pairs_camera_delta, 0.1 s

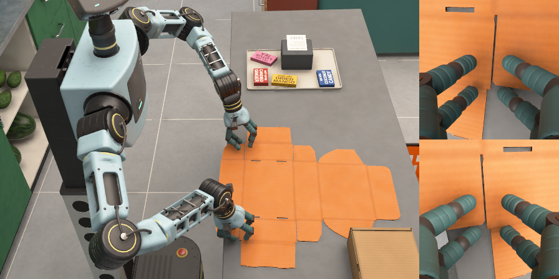R 85 263 1451, 32 56 76, 94 -13 -31, 23, tips 19 -20 131, 19 20 131, -19 19 131, -19 -16 130. L 117 10 1717, 29 83 48, -95 20 23, 24, tips 19 20 131, 19 -20 131, -19 -20 131, -19 17 129. Base. Camera 2070, -5 -73 -68

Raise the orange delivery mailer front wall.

R: position x=+1 y=-1 z=+4 rotation rx=+0.4 ry=+0.0 rz=-0.1 grip=+1 thumb thumb_x=+0 thumb_y=+0 thumb_z=+0 index index_x=+0 index_y=+0 index_z=+0 middle middle_x=+0 middle_y=+0 middle_z=+0 ring ring_x=+0 ring_y=-7 ring_z=+3 | L: position x=+0 y=+3 z=-1 rotation rx=-0.5 ry=+0.0 rz=+0.0 grip=+1 thumb thumb_x=+0 thumb_y=+0 thumb_z=+0 index index_x=+0 index_y=+0 index_z=+0 middle middle_x=+0 middle_y=+0 middle_z=+0 ring ring_x=+0 ring_y=+6 ring_z=+3 | base forward=+0 left=+0 turn_left=+0.0
